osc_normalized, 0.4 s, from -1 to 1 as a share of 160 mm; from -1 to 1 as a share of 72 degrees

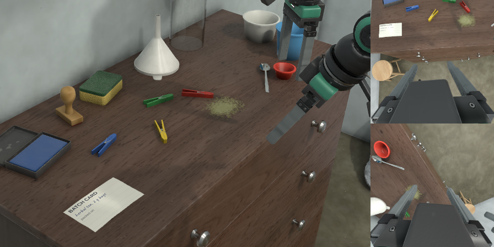R 335 -13 927, 2 1 -100, -77 63 -1, 80. L 237 200 930, 48 0 -88, 0 -100 0, 80. Base. Camera -94 1015 1490, 46 -70 -55, -82 -58 5

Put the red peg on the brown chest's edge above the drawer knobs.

[0.000, 0.000, 0.000, 0.000, 0.000, 0.000, -1.00, 0.000, 0.000, 0.000, 0.000, 0.000, 0.000, -1.00, 0.158, -0.170, 0.090]
